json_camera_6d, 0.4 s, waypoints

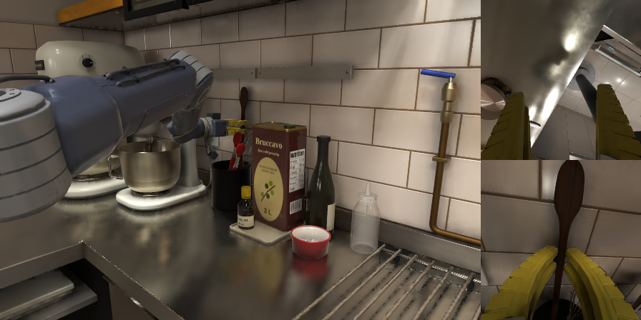R 8 -119 1245, 77 -9 63, 64 16 -76, 12. L -671 -18 814, 1 97 23, 98 4 -20, 110. Camera 453, -1 -97 -24
{"right": {"position": [0.008, -0.119, 1.245], "rotation": [0.034, -0.983, -0.180, 0.636, 0.160, -0.755], "gripper": 0.012}, "left": {"position": [-0.671, -0.018, 0.814], "rotation": [0.201, -0.232, 0.952, 0.979, 0.036, -0.198], "gripper": 0.110}}

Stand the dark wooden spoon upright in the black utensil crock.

{"right": {"position": [0.008, -0.120, 1.245], "rotation": [0.034, -0.984, -0.175, 0.637, 0.156, -0.755], "gripper": 0.036}, "left": {"position": [-0.671, -0.018, 0.814], "rotation": [0.207, -0.233, 0.950, 0.978, 0.038, -0.204], "gripper": 0.110}}
